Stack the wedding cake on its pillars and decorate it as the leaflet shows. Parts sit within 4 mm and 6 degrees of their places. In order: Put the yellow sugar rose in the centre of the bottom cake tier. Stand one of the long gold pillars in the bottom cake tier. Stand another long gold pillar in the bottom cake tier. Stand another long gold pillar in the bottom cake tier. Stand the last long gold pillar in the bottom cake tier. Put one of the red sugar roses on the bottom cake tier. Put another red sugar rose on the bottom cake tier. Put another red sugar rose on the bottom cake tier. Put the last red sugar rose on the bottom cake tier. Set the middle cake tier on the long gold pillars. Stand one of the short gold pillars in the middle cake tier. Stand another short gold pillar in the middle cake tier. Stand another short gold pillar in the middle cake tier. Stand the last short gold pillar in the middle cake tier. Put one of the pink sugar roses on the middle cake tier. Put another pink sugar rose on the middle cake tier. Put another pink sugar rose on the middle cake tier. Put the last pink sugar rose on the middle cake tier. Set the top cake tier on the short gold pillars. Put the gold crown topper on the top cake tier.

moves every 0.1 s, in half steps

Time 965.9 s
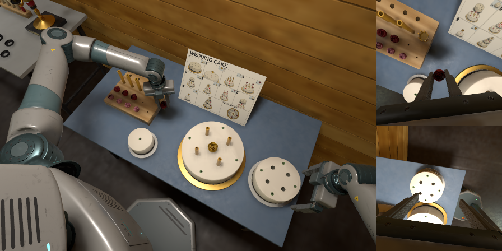C563 R591705284488599507452500412128e588611199 L462731390500600501600500506034e379636397

L611468413498520499500
L611468413500518500500
L611468413500518500500
L611468413500518500500e632492493
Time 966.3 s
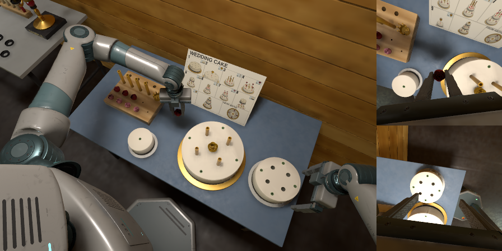C563 R591705284488599507452500412128e587611199 L481726376500600500600500495034e399635398

L610468412498520499500e631492485
L610468412499520497500e632488479
L610468412499520497500
L610468412501520498500
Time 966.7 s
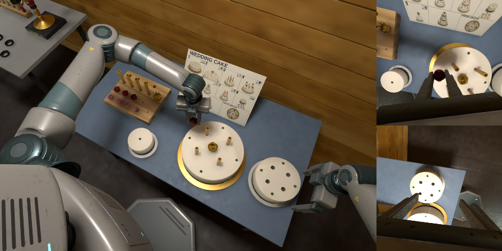C563 R591705284488599507452500412128e587611199 L499721362500600500599500484034e420633395

L611466413500520500500
L611466413500520500500
L610468415501520498500e626488445
L609468414499518497500
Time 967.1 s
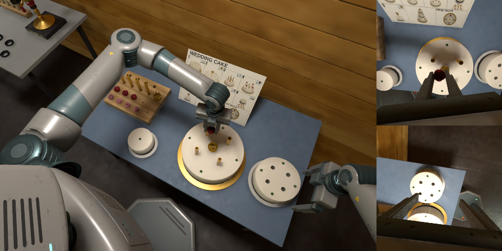C563 R591705284488599507452500412128e587611199 L517716348500600500596500473034e441632388

L609472414499518497500
L609478414499518497500
L608500416501520498500
L602526419501520498500e606526415
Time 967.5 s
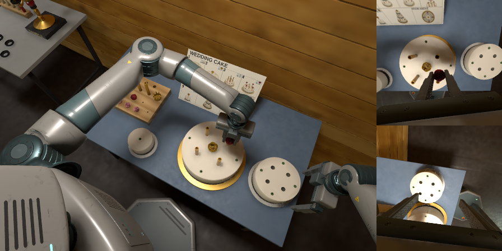C563 R591705284488599507452500412128e587611199 L536714334500600500593500463034e460631377

L581566433501520498500e586544423
L560594452501518498500e562560435
L534602472501516498500e537566454
L515588488501512498500e520558470
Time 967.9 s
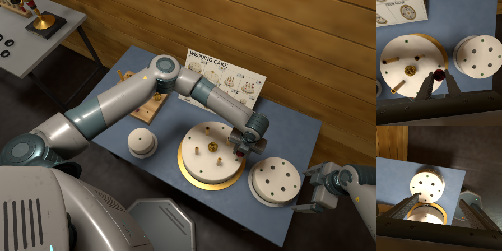C563 R591705284488599507452500412128e587610199 L546728326499600500589501454034e472639365

L502556496501508498500
L498528499
hold
hold
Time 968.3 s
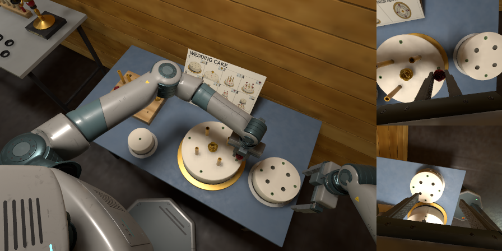C563 R591705284488599507452500412128e587610199 L546733326500600500588500452034e473644364

hold
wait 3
L495496502
hold
hold
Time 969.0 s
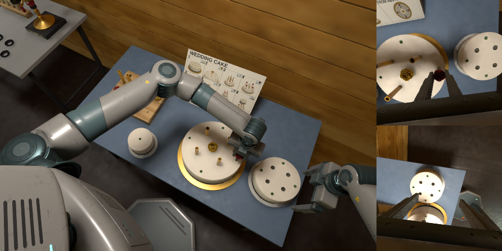C563 R591705284488599507452500412128e587611199 L546733326500600500588500452034e472644364

hold
L497498501
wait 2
L496508500
L495518502
L496524503
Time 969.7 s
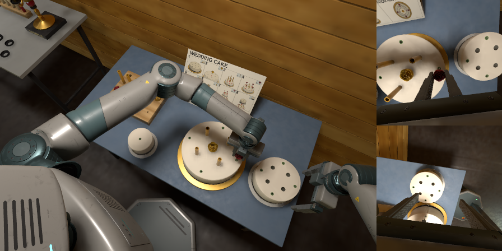C563 R591705284488599507452500412128e587611199 L546734326500600500588500452034e472644364

L497524501
L498520499
L496518498
L497520501
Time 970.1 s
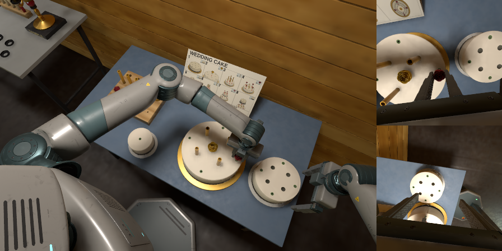C563 R591705284488599507452500412128e587611199 L546738326500600500588500452034e472647363

L497522501
L497530501
L497534501
L496534500
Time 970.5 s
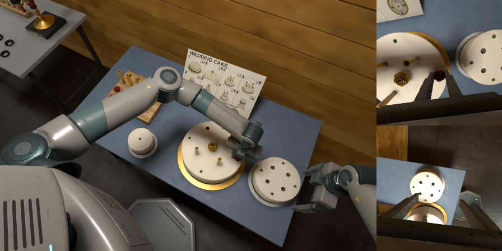C563 R591705284488599507452500412128e587611199 L546743327500600500588500452034e472650362

L496528500
L496520498
L496514498
hold
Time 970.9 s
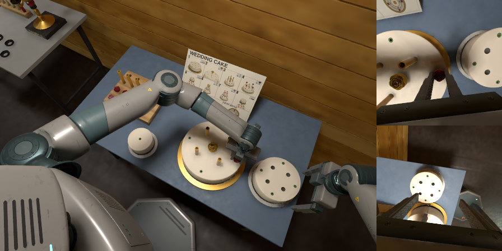C563 R591705284488599507452500412128e587611199 L546747326500600500588500452034e472653361

L497502501
hold
hold
L497500501500500500513
hold
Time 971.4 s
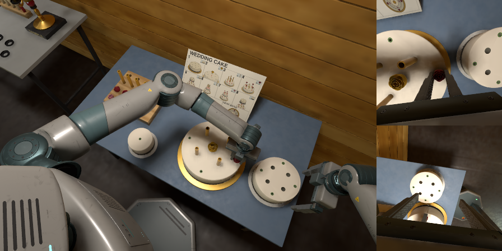C563 R591705284488599507452500412128e587611199 L546747326500600500588500452038e472653361

hold
hold
L498482499e505488498
L498456499e504470504
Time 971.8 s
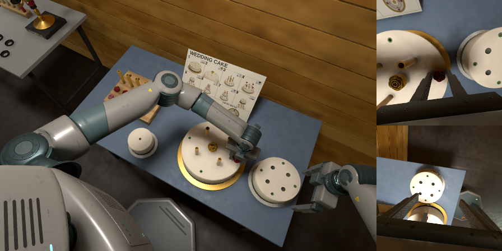C563 R591705284488599507452500412128e587611199 L546748327500600500588500452047e472653361

L492422503e498450517
L481394511e486436531
L461386528500498500500e466430550
L436396546500494500500e445438564
